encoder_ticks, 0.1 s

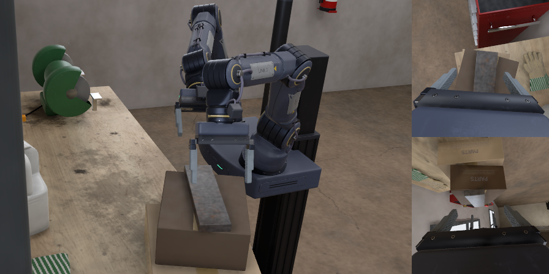R joints -54 49 3 69 12 26 150, 413 365 284, 23 80 -55, -96 27 0, 110. L joints 30 24 8 50 -40 81 48, 480 604 289, 11 40 -91, 96 -26 0, 110. Torso joints 536. Camera 975 1468 851, -42 -80 -43, -90 42 9
1435,2605,2086,2833,2181,2343,3749,110,2388,2318,2138,2621,1597,2967,2589,110,536

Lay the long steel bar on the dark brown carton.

1429,2508,2082,2938,2186,2337,3754,110,2367,2243,2139,2705,1596,2979,2616,110,536
